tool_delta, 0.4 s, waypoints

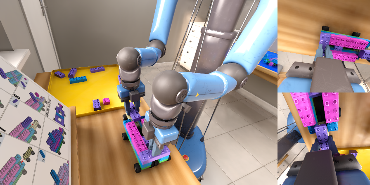R 2 397 444, 9 100 3, -92 10 -39, 31. L 77 385 260, 0 100 0, -38 0 93, 12. Base. Camera 472, 4 57 82, 100 -7 0

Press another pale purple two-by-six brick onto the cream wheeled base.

R501503508501500500470 L499500504500500500500 B500500500
